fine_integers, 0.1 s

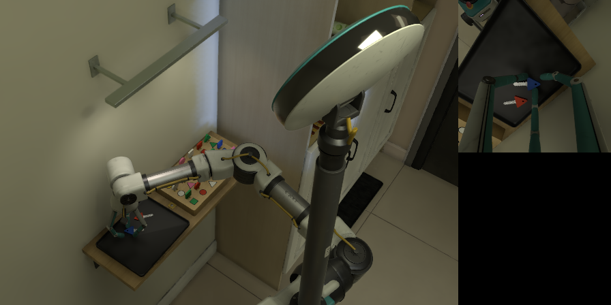R 633 146 21, 0 4 -100, 87 49 2, 32, tips 0 -23 200, 18 11 199, -20 13 200. Base. Camera -318 538 1514, 51 -43 -74, -62 -78 3
63291,14649,2102,-15742,-26964,-541,3211,0,-2298,19972,1766,1058,19907,-2012,1271,19978,0,0,0

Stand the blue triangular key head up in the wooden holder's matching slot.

63307,14664,3660,-15745,-26969,-525,2825,0,-2098,19934,1750,1062,19912,-1799,1025,19939,8,4,-1
